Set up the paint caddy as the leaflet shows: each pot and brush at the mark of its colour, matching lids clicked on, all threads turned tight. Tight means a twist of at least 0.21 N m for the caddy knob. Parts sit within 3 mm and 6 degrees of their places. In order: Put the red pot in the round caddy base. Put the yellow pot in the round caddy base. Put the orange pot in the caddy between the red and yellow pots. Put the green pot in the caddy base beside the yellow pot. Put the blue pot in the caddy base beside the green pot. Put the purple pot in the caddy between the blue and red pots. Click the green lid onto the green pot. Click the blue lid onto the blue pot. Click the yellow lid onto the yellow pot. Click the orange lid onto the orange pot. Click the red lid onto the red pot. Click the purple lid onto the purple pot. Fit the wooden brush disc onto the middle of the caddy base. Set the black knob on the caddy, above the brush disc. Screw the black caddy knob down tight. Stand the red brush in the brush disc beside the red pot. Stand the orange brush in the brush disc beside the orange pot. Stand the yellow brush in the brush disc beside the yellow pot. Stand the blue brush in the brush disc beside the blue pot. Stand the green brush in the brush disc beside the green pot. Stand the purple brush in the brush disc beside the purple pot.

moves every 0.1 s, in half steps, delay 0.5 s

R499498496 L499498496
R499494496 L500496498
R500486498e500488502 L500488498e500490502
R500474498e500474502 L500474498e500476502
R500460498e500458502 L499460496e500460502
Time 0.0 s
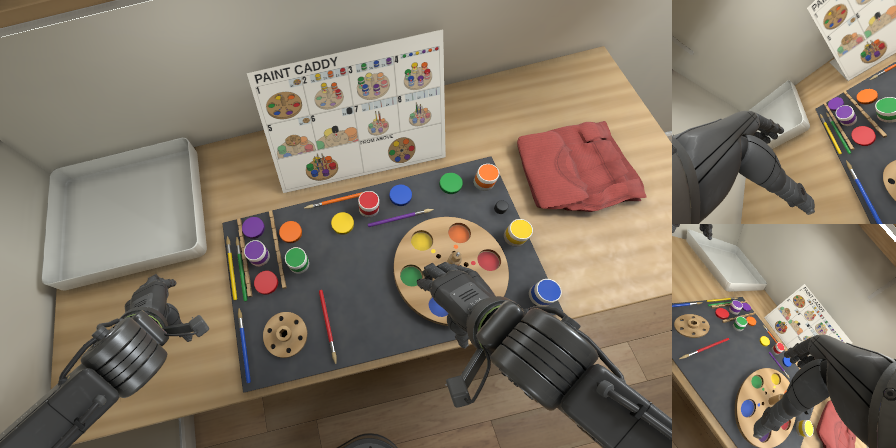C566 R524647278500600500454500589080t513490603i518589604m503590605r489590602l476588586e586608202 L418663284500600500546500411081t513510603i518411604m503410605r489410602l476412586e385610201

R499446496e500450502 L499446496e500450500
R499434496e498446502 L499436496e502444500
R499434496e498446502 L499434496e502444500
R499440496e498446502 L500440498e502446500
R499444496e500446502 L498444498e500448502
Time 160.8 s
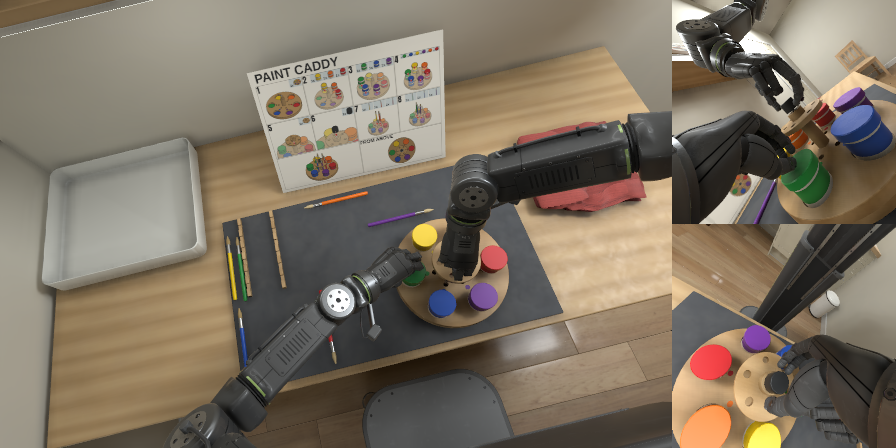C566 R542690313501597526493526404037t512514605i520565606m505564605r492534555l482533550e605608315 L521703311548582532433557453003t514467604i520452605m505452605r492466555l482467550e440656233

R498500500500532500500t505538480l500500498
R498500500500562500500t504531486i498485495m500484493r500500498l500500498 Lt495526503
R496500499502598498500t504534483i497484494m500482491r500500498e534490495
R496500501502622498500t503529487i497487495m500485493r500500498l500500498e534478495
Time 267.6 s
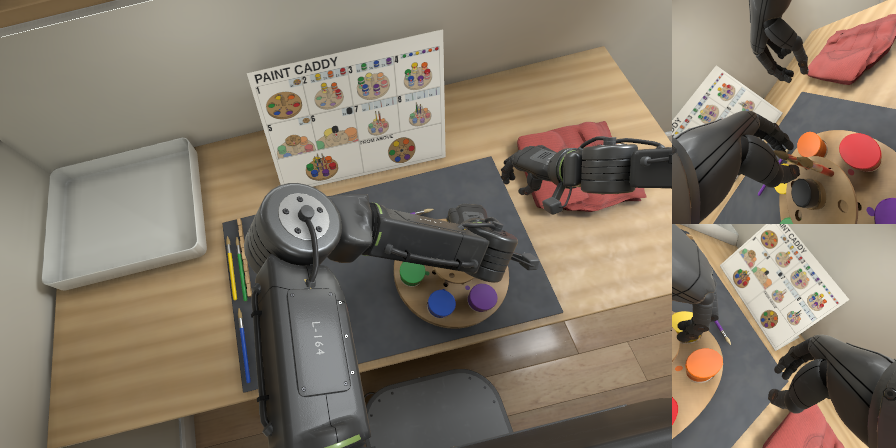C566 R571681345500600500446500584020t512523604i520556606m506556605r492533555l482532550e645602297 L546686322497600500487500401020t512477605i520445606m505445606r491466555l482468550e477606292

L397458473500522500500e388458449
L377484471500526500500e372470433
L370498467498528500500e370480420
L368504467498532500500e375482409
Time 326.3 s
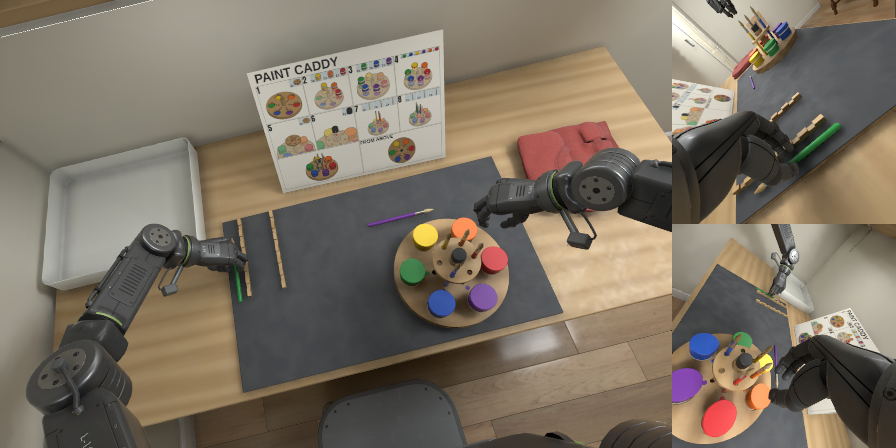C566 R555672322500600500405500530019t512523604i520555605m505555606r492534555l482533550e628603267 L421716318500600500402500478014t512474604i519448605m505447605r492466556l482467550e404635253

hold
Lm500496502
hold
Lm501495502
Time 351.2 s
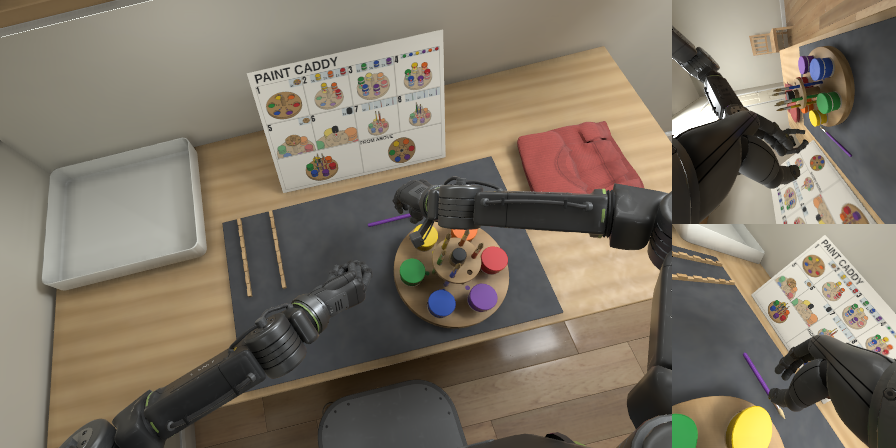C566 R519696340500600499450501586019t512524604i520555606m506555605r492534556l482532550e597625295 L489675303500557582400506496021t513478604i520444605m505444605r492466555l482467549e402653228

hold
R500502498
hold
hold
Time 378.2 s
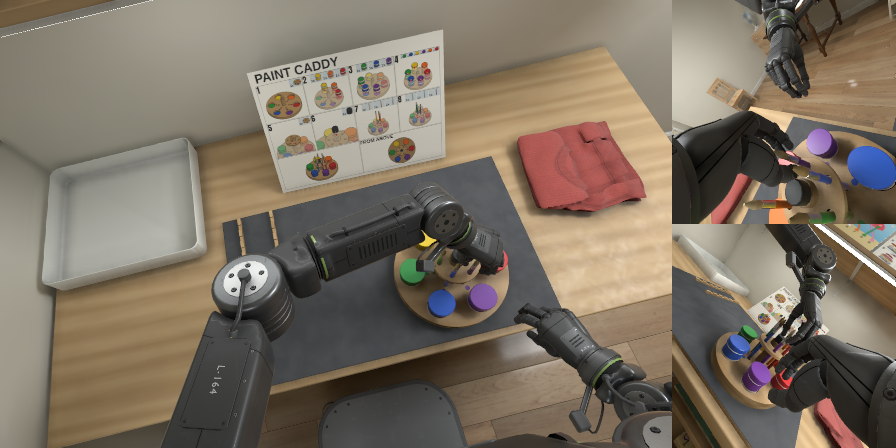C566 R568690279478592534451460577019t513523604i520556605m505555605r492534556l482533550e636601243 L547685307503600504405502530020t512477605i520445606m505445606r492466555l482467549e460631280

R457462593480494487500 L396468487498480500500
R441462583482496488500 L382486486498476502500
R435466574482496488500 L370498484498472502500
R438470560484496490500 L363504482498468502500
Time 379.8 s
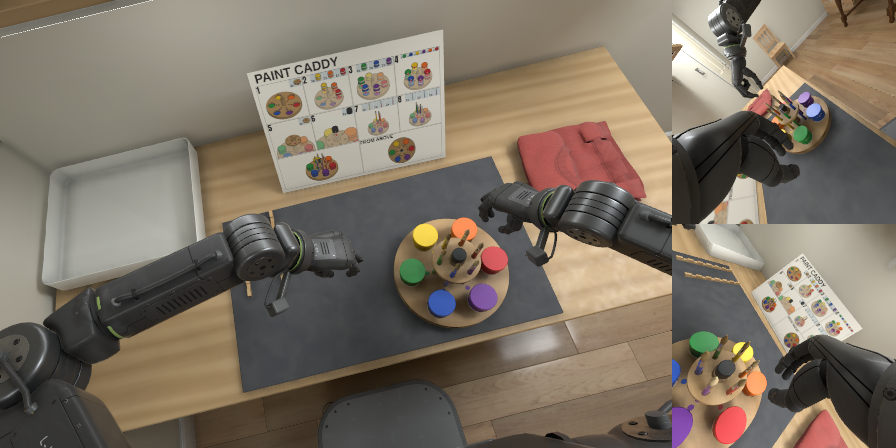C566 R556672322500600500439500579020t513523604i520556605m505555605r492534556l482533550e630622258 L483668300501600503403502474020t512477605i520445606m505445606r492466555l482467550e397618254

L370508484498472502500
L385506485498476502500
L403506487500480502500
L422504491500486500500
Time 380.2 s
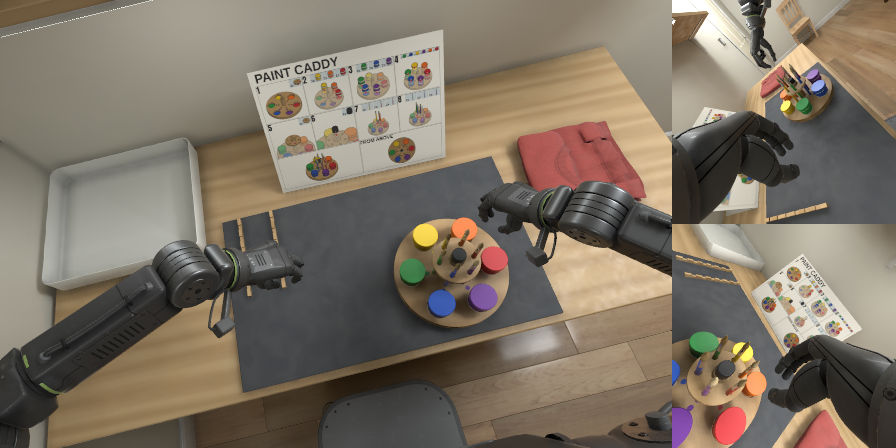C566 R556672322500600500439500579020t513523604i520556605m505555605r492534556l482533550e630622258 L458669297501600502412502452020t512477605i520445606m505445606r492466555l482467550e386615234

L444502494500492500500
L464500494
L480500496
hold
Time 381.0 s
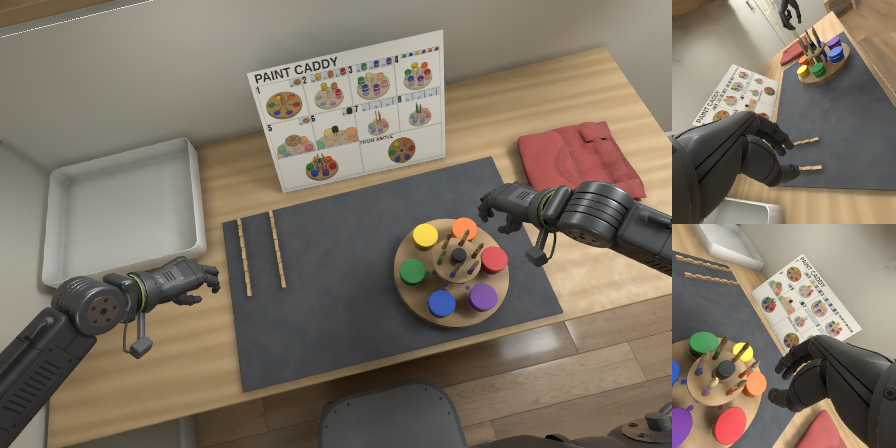C566 R555672322500600500439500580020t513523604i520556605m505555605r492534556l482533550e629622258 L424671293501600501426501433020t512477605i520445606m505445606r492466555l482467550e381610212

L502500498
L504500499
hold
hold
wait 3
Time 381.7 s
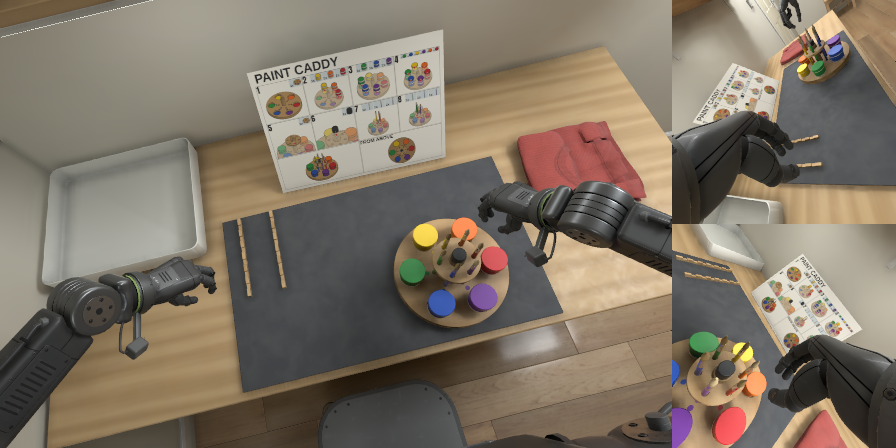C566 R556672322500600500439500580020t513523604i520556605m505555605r492534556l482533550e629622258 L423672293500600500426501433020t512477605i520445606m505445606r492466555l482467550e381609211

hold
hold
hold
hold
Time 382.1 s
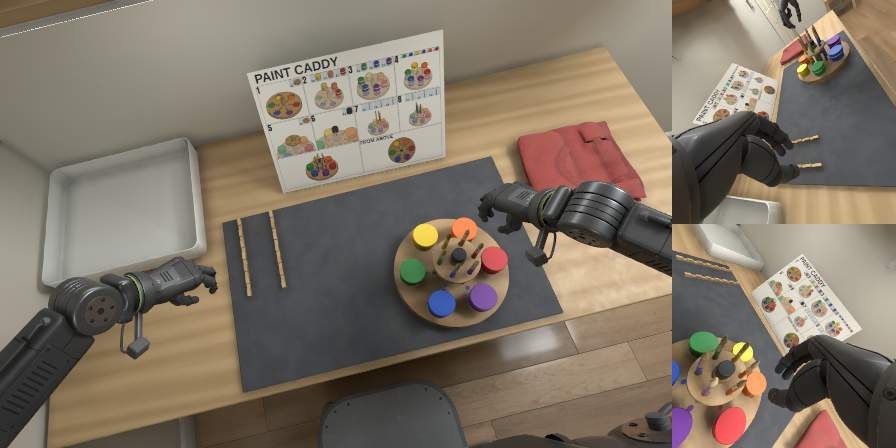C566 R556672322500600500439500580020t513523604i520556605m505555605r492534556l482533550e629622258 L424672293500600500426501433020t512477605i520445606m505445606r492466555l482467550e381610211

hold
hold
hold
hold
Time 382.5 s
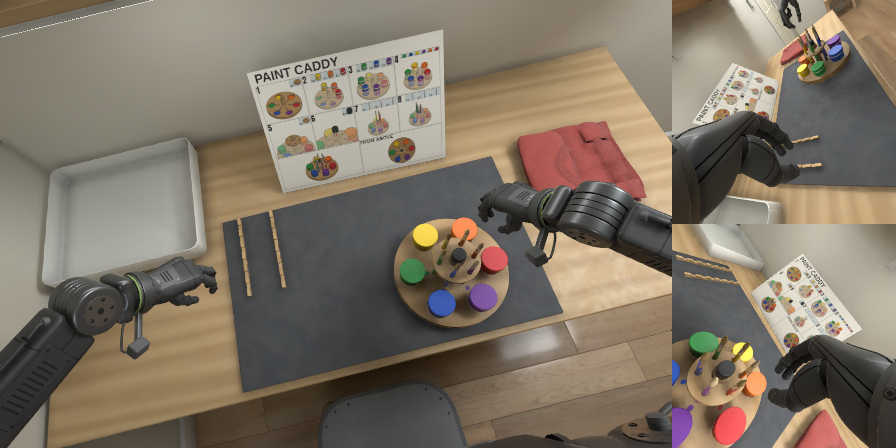C566 R556672322500600500439500580020t513523604i520556605m505555605r492534556l482533550e629622258 L424672293500600500426501433020t512477605i520445606m505445606r492466555l482467550e381610211

done
